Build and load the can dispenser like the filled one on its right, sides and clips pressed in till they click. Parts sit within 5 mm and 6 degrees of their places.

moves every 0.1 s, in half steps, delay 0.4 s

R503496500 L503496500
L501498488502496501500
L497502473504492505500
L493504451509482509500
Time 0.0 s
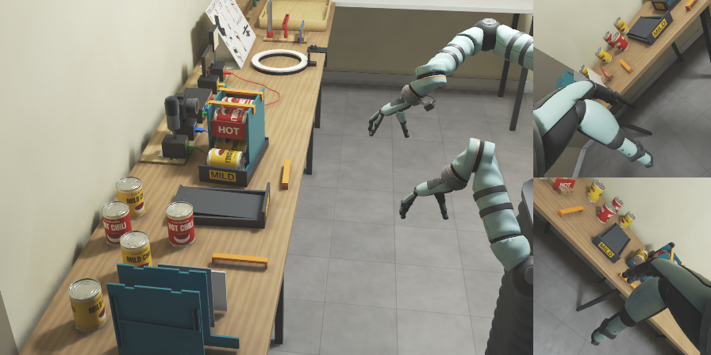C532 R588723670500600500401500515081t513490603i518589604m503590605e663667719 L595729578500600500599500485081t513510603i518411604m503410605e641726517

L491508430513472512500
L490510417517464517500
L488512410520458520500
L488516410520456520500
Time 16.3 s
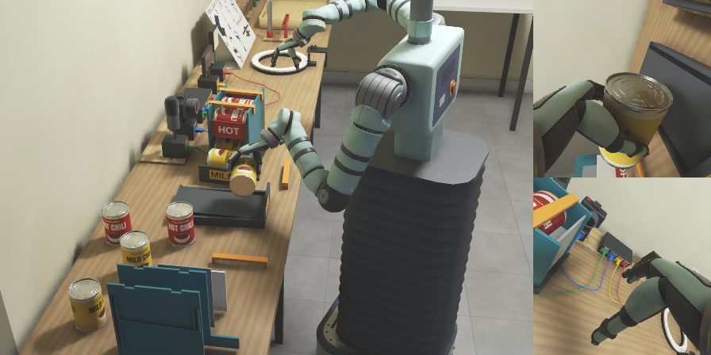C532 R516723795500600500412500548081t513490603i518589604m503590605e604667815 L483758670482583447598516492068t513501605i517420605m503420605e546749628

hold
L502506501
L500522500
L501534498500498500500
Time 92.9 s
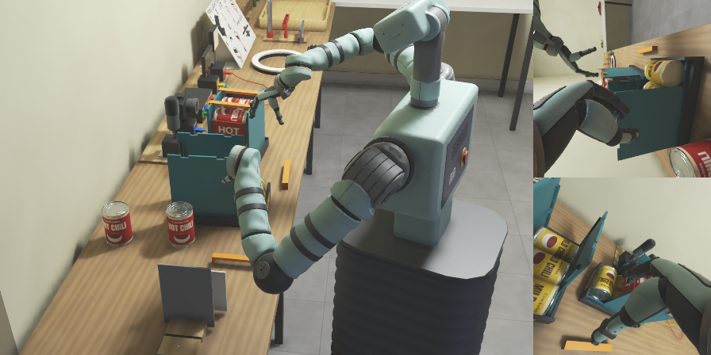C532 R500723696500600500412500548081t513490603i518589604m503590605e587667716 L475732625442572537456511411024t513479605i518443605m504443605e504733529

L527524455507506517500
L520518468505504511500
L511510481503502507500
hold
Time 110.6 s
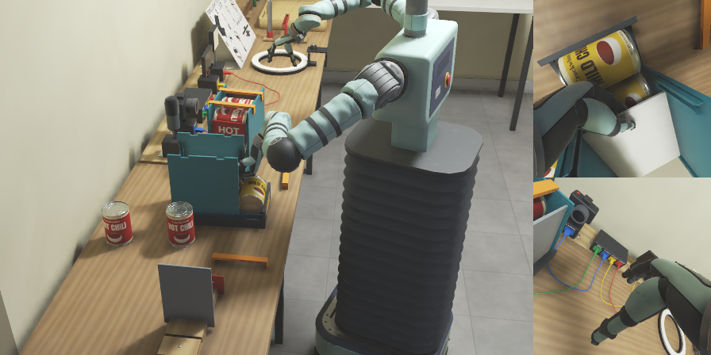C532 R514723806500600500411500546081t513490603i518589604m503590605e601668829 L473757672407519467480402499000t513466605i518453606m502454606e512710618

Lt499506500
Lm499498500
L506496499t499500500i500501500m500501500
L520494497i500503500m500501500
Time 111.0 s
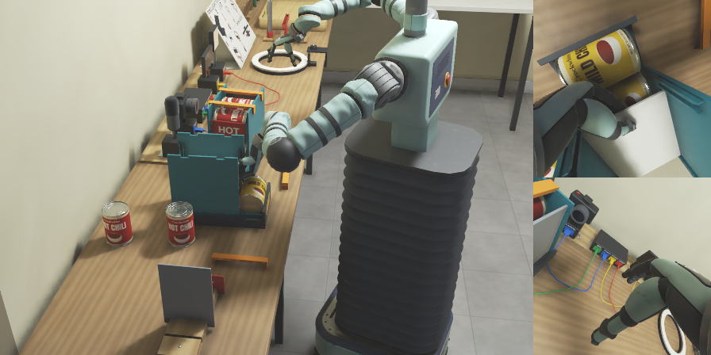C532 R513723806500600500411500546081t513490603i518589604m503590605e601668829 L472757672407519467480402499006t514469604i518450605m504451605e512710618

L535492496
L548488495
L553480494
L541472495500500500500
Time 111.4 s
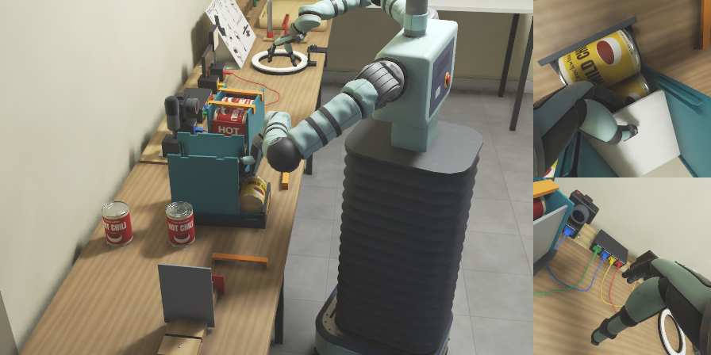C532 R514723806500600500411500546081t513490603i518589604m503590605e601668829 L473757672407519467480402499016t513475604i518445605m503447605e512710618

L522462496t500503500i500496500m500497500
L508434499t500505500i500495500m500495500
L500404500e468438504
L490392497e459404503
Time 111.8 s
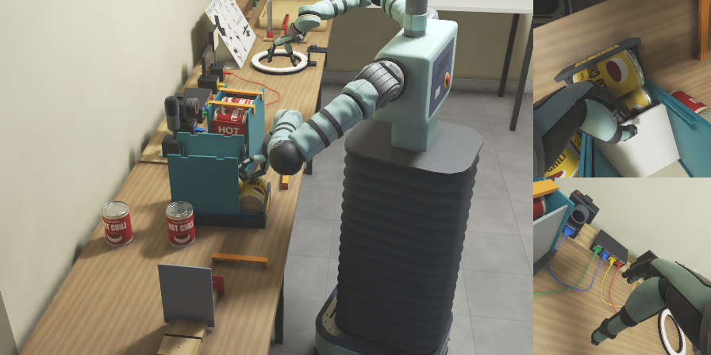C532 R513723806500600500411500546081t513490603i518589604m503590605e601668829 L482754671407519468480402499014t513474604i518447605m503447605e513711616

L479392492e467388498
L456404483e490412480
L437422477502496501500
L437450477515482510500
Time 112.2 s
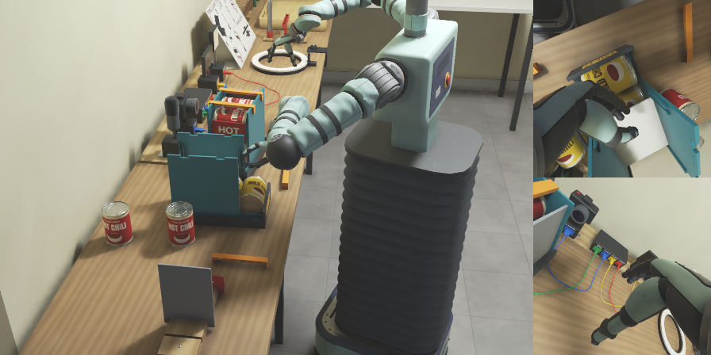C532 R513723806500600500411500546081t513490603i518589604m503590605e601668829 L485740670407519468480402499022t512478604i518443605m503443605e510704616

L444474482528466520500
L450488487533460523500
L455496490534458524500
L458500490536456526500
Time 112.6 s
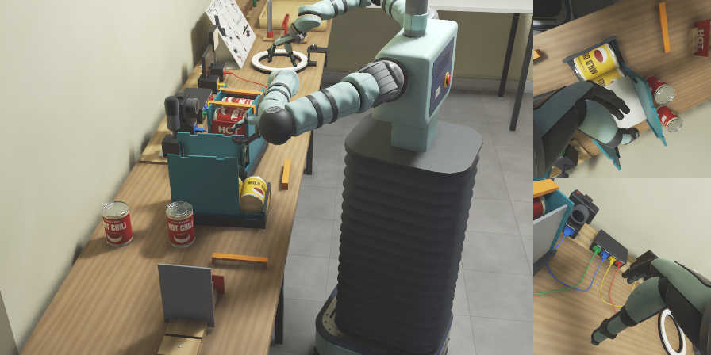C532 R514723806500600500411500546081t513490603i518589604m503590605e601668829 L475720667408519467480402498024t512479604i518443605m503442605e507685612

L461502489536456526500
L463502490536456526500
L463502490536456526500
L463502490534458524500
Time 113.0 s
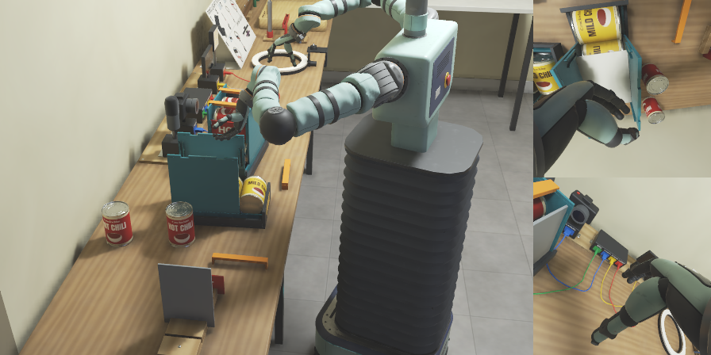C532 R513723806500600500411500546081t513490603i518589604m503590605e601668829 L464717663418516445500404472024t512479604i518443605m503442605e508685612

L465502490534458524500
L465502490535458527500e498526513
L467500488535458527500e498530516
L468500487534458524500
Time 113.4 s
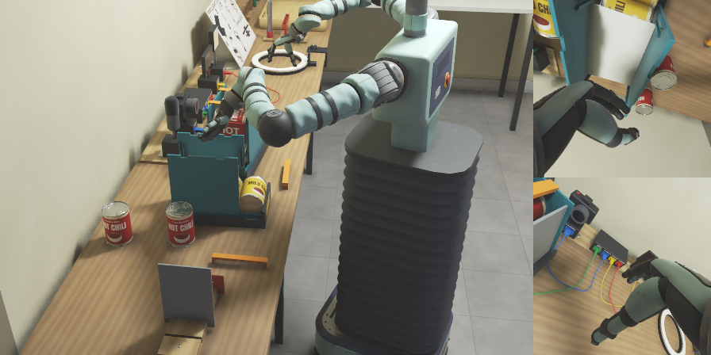C532 R513723806500600500411500546081t513490603i518589604m503590605e601668829 L455718660437520425531417453024t512479604i518443605m503442605e507688614

L468500487534458524500
L467502484534458524500
L469502485536458526500
L470502481533456526500
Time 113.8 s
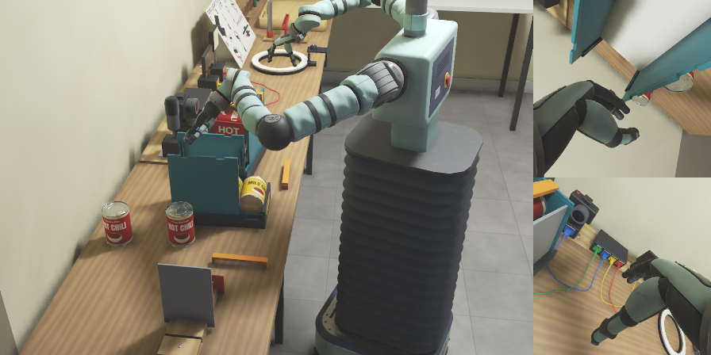C532 R513723806500600500411500546081t513490603i518589604m503590605e601667829 L447719657460531414561440449024t512479604i518443605m503442605e506693617

L471502479531456525500
L471502479530456526500
L470504476529454528500
L474506471527454527500
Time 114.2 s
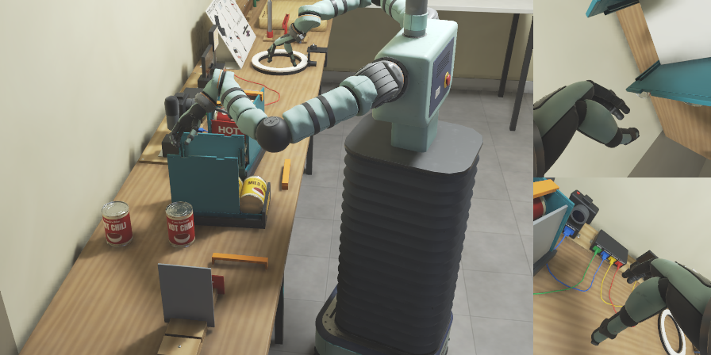C532 R513723806500600500411500546081t513490603i518589604m503590605e601667829 L440721654481549415586466461024t512479604i518443605m503442605e505696620

L479506470529456525500
L484508467527456527500
L490510463527454527500
L495512462530454526500
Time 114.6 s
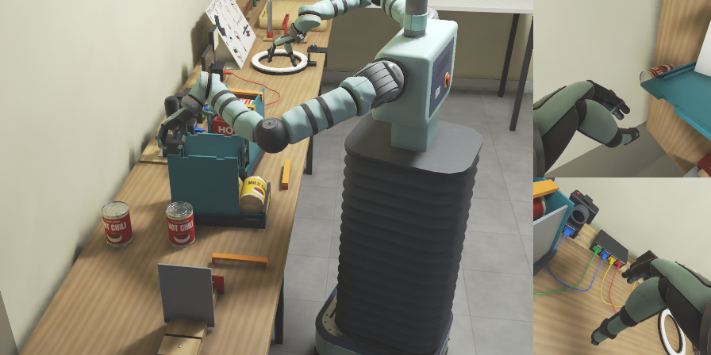C532 R513723806500600500411500546081t513490603i518589604m503590605e601667829 L433723649499567425599491490024t512479604i518443605m503442605e504698623

L499514460530454526500
L502522462527454527500e507512493
L504528466527454527500
L504532471529454525500
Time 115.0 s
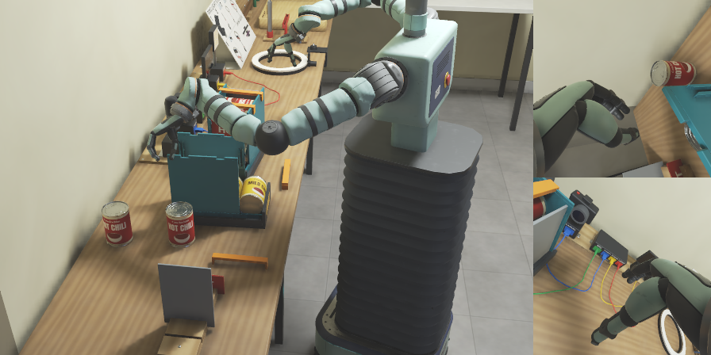C532 R513723806500600500411500546081t513490603i518589604m503590605e601667829 L429726643508582443596509525024t512479604i518443605m503442605e505701625

L505538476527454524500
L504536483524460522500
L504532491520468520500
L503524495514476515500
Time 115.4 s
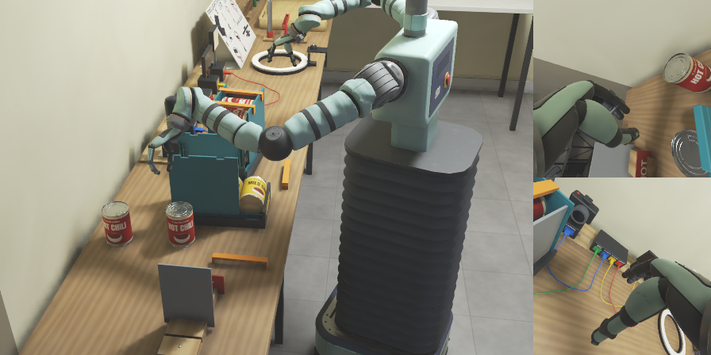C532 R513723806500600500411500546081t513490603i518589604m503590605e601667829 L429732635506594466578517560024t512479604i518443605m503442605e507705623

L504516498509484509500
L504506501
hold
L503496500500500500500
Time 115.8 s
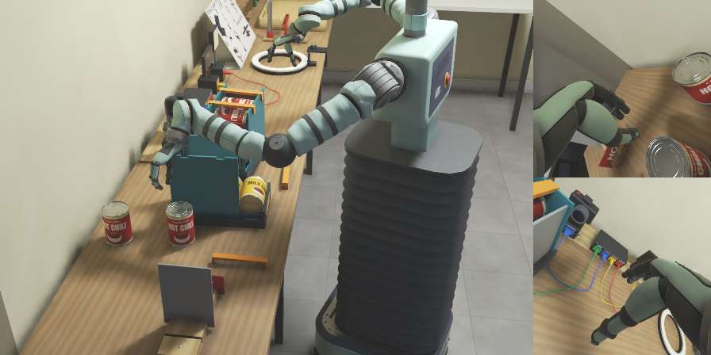C532 R513723806500600500411500546081t513490603i518589604m503590605e601667829 L429741632497599485553514584024t512479604i518443605m503442605e509710623

hold
B500500501
B501500509
B502501525
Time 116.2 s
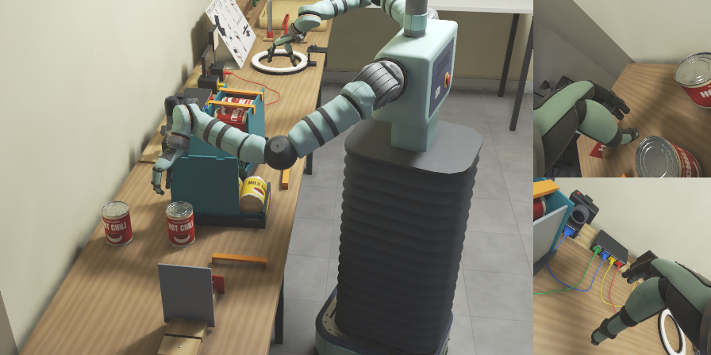C532 R513723806500600500411500546081t513490603i518589604m503590605e601667829 L429743631494599489546513588024t512479604i518443605m503442605e510711624

B503502542
B505502554
B506502562
B505502564
B505502560
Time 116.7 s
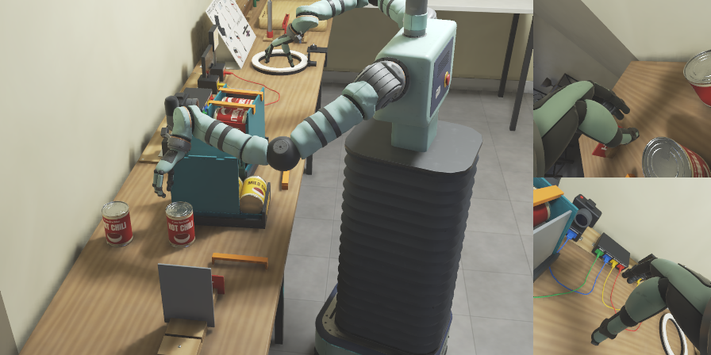C532 R510723803500600500410500543081t513490603i518589604m503590605e596667829 L431743625495599488543513589024t512479604i518443605m503442605e512711621

B504502551
B503502537
B502501521
hold
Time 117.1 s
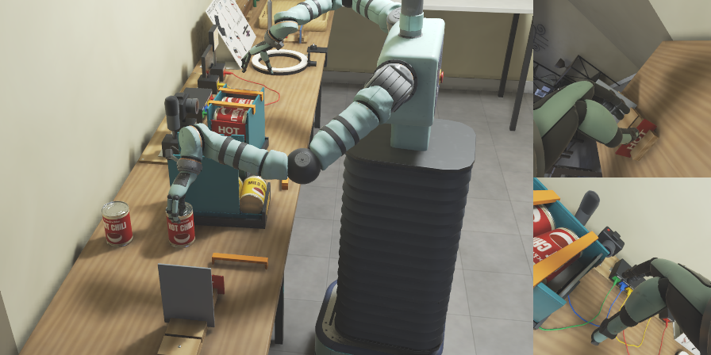C532 R490723783501600500403500526081t513490603i518589604m503590605e570667825 L445744595497599488526512596024t512479604i518443605m503442605e526711605

hold
hold
hold
hold
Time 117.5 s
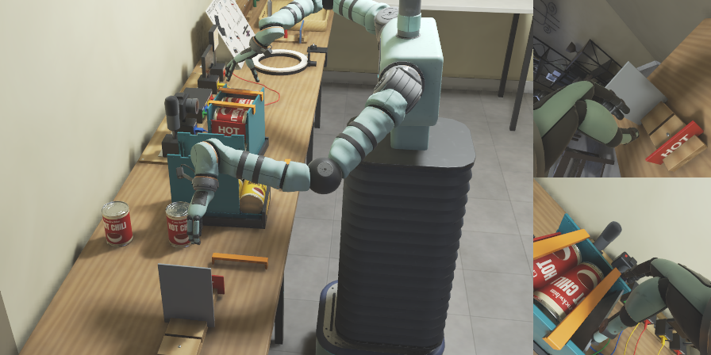C532 R479723769500600500401500514081t513490603i518589604m503590605e554667819 L457743576498599488515512598024t512479604i518443605m503442605e536711596

hold
L502516501
L503536502
L503556502
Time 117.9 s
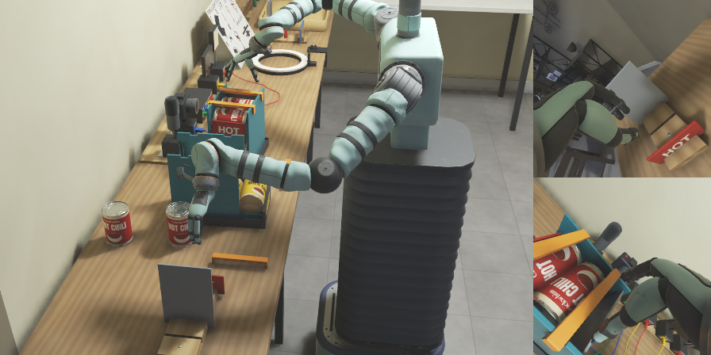C532 R479723769500600500401500514081t513490603i518589604m503590605e554667819 L457743576498599487515513598024t512479604i518443605m503442605e536711596

L502570504499500502500
L500570503
L500562503
L503546502
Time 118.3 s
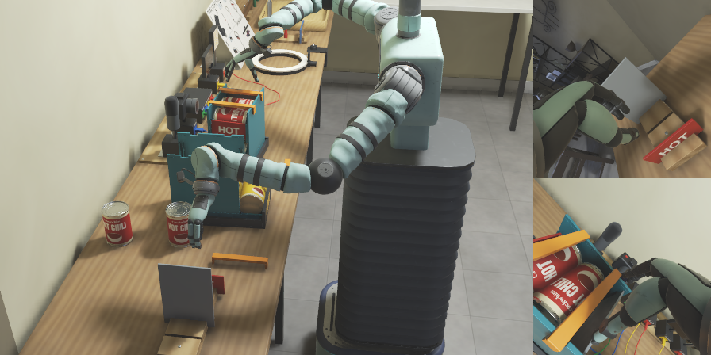C532 R479723769500600500401500514081t513490603i518589604m503590605e554667819 L457748576498599488514513598024t512479604i518443605m503442605e536713596

L503528502
L503512502
hold
hold
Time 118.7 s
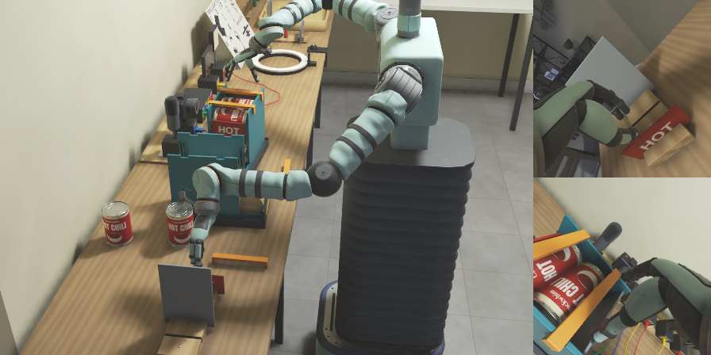C532 R479723769500600500401500514081t513490603i518589604m503590605e554667819 L457763577498599487514513598024t512479604i518443605m503442605e536716600

hold
hold
L503510500
L501522498
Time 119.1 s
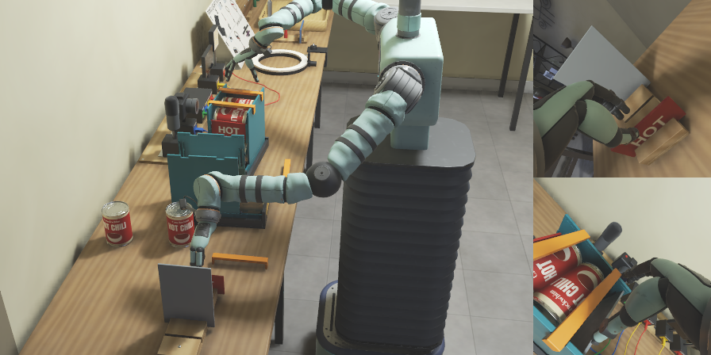C532 R479723769500600500401500514081t513490603i518589604m503590605e554667819 L457768577498599487514513598024t512479604i518443605m503442605e536718601

L500530500
L502534501
L503528502499500502500
L503516502
L503506500
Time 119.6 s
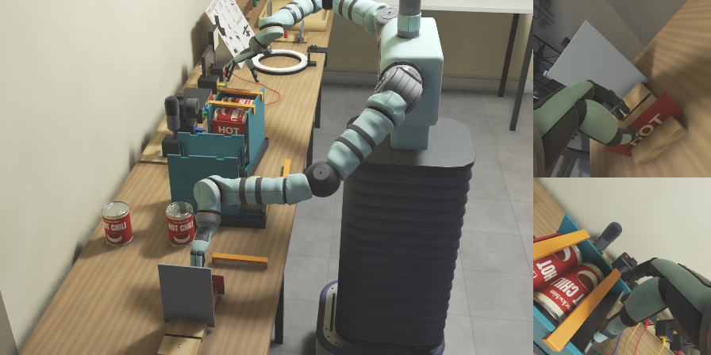C532 R479723769500600500401500514081t513490603i518589604m503590605e554667819 L457771577498599487514513598024t512479604i518443605m503442605e536718602

L502498501
hold
Lt500498500i500502500m500503500
Lt500496500i500504500m500505500
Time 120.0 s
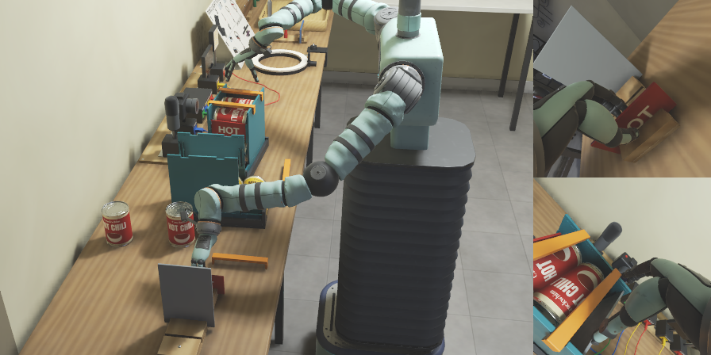C532 R479723769500600500401500514081t513490603i518589604m503590605e554667819 L457778577498599487514514598024t512479604i518443605m503442605e535719604

Li500504500m500505500
Lt500496500i500504500m500506500
Lt500497500i500505500m500506500
Lt500497500m500506499
Lt500497500i500505500m500506499
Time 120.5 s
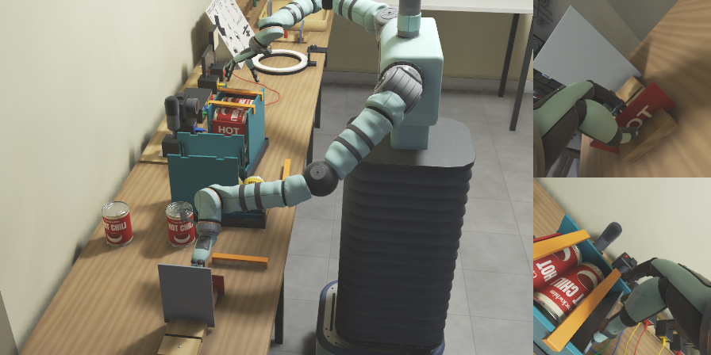C532 R479723769500600500401500514081t513490603i518589604m503590605e554667819 L456778577497599487514514598019t513477604i518445605m503445606e534719605

Lt500497500i500505500m500505500
Lt500497500i500505500m500504500
Lt500496500i500505500m500499500
Li500505500
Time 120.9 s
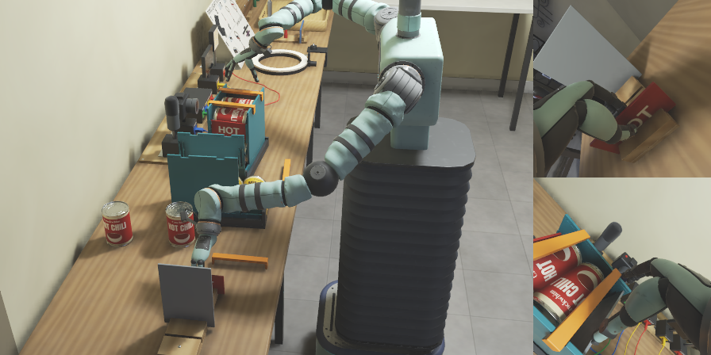C532 R479723769500600500401500514081t513490603i518589604m503590605e554667819 L456778577497599487514514598010t513473604i518450605m503452605e535719605

Lt500499500i500502500m500502500
Lt502484493i499512494m500508497
Lt504469482i498522486m501513493
L502494501t507460472i497528480m501516490
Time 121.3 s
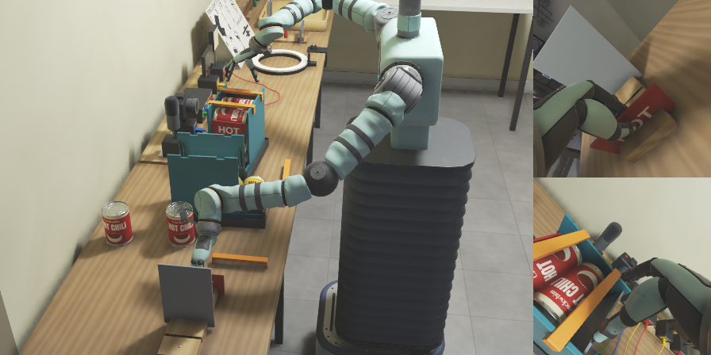C532 R479723769500600500401500514081t513490603i518589604m503590605e554667819 L456778577497599487514514598003t513470604i518455606m503454605e535719604

L503478502
L504464501t507462474e500488486
L503462500m501516491
L503468500
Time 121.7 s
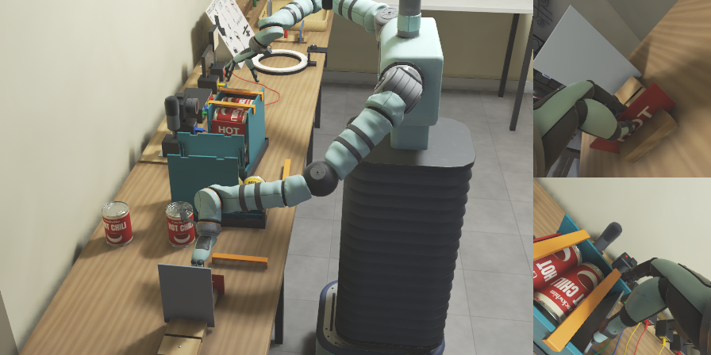C532 R479723769500600500401500514081t513490603i518589604m503590605e554667819 L456778577497599487514514598000t513468603i518457605m503456605e534719605

L503480502
hold
L503496500
hold
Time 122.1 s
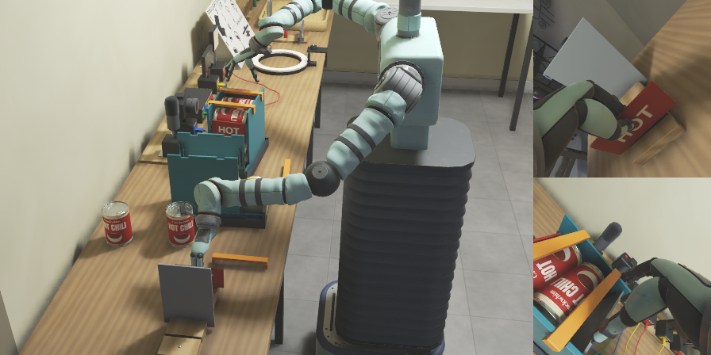C532 R479723769500600500401500514081t513490603i518589604m503590605e554667819 L456771577497599487514514598000t513467603i518457605m504456605e535717602

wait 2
L497482515501504498500
L490464532503510500500
L485446548504516498500
L484432560506520499500
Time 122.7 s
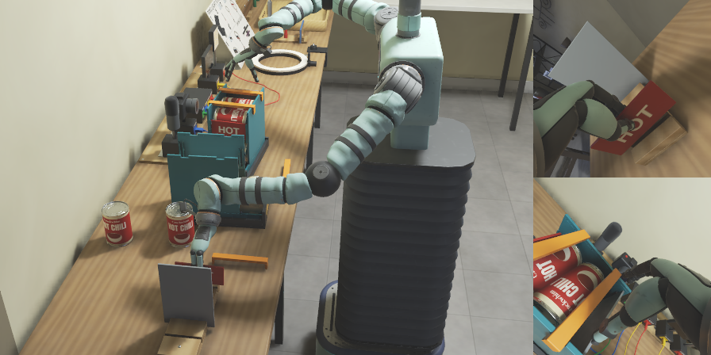C532 R479723769500600500401500514081t513490603i518589604m503590605e554667819 L457770577497599487514514598000t513467603i518457605m503456605e536717601

L483424569506522499500
L485420573507526497500
L488420575507526497500e483484507
L491422575505526496500
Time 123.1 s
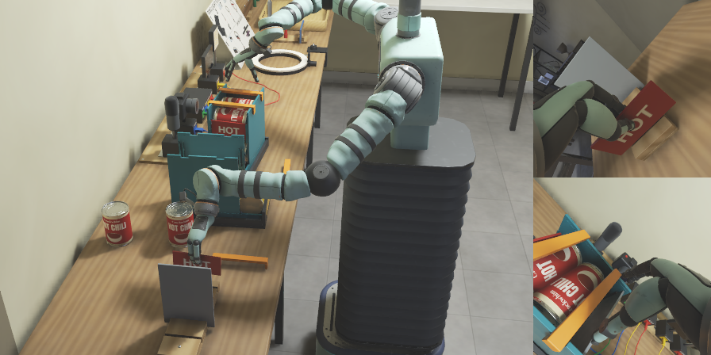C532 R479723769500600500401500514081t513490603i518589604m503590605e554667819 L454764583498599488521512597000t513467603i518457605m503456605e535717601

L493422576504528498500
L497422579504530498500
L504424581504532498500
L508428582504534498500
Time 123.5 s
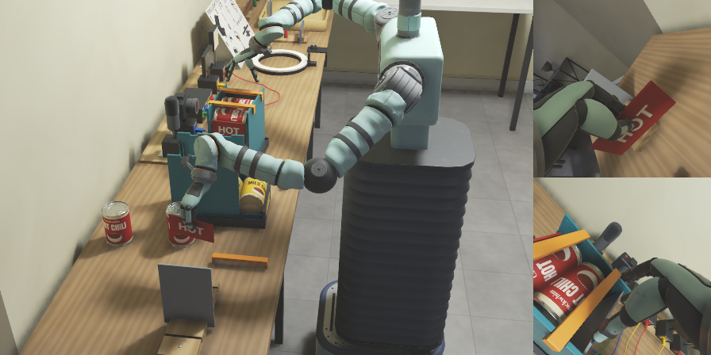C532 R479723769500600500401500514081t513490603i518589604m503590605e554667819 L450747599497600494539507592000t513467603i518457605m503456605e533715602

L512434583501536498500e479488522
L517438583501536498500t506463474m501516489e479486522
L522448582498536499500e482492522
L527456579498536499500
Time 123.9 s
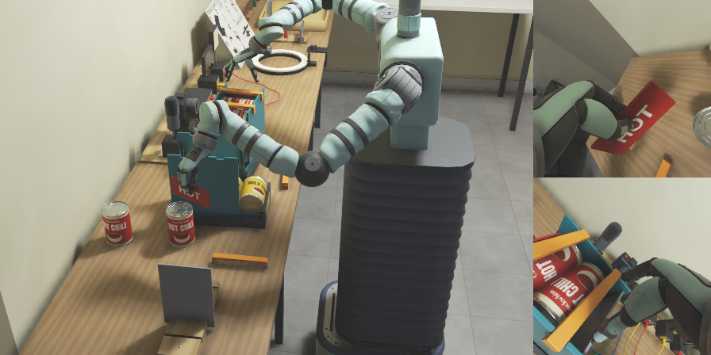C532 R479723769500600500401500514081t513490603i518589604m503590605e554667819 L449730616497600497559504580000t513467603i518457605m503456605e529712606

L531466574498536499500
L534474569497538500500
L538484567496538502500
L542492562496536502500
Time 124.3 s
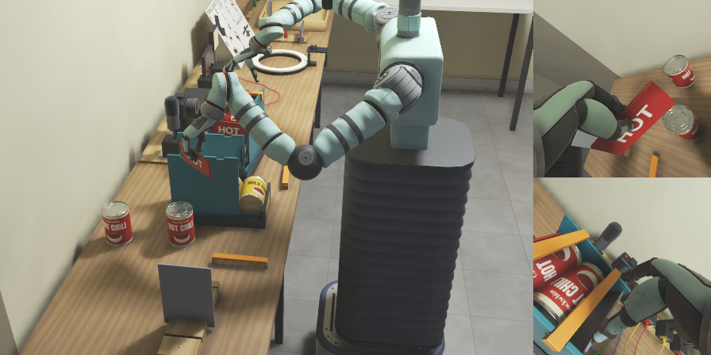C532 R479723769500600500401500514081t513490603i518589604m503590605e554667819 L452718635498600497579504561000t513467603i518457605m504456605e525711611

L545498557494536501500
L548504554493536503500
L550510550492536504500
L550514548492534504500
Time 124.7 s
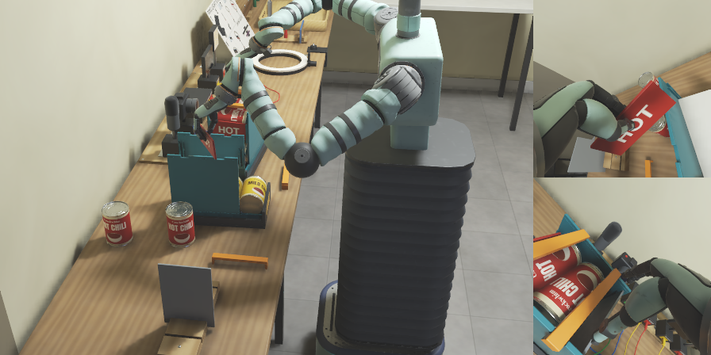C532 R479723769500600500401500514081t513490603i518589604m503590605e554668819 L459712651496600495593506535000t513467603i518457605m504456605e523711614

L547514538492530504500
L539514528493526503500
L529510518496518502500
L521506512498512503500
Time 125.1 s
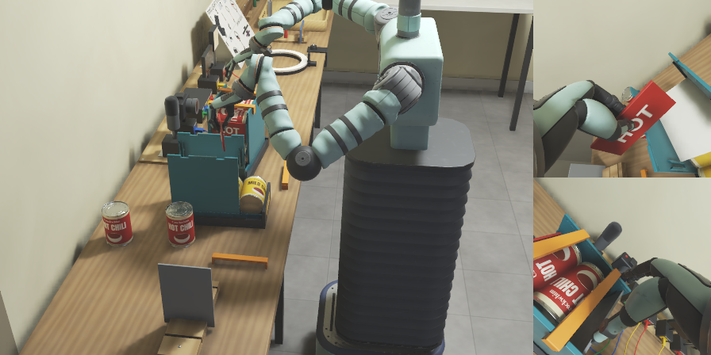C532 R479723769500600500401500514081t513490603i518589604m503590605e554668819 L469713663491599491599510508000t513467603i518457605m504456605e525715615

L511502505499506502500
hold
hold
L503496500
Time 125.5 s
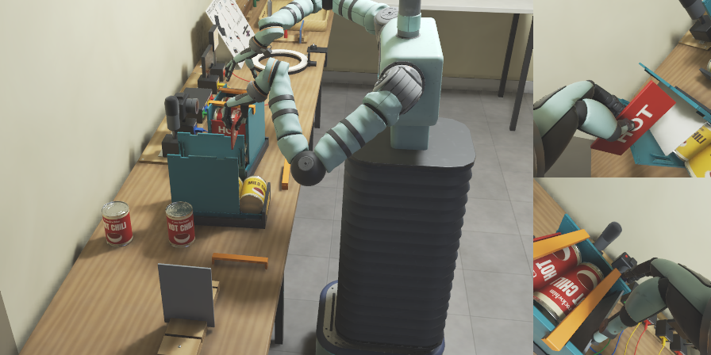C532 R479723769500600500401500514081t513490603i518589604m503590605e554668819 L477717670486598488598513488000t513467603i518457605m504456605e527718615

hold
hold
L504498498
L505500496503500500500
L505506496
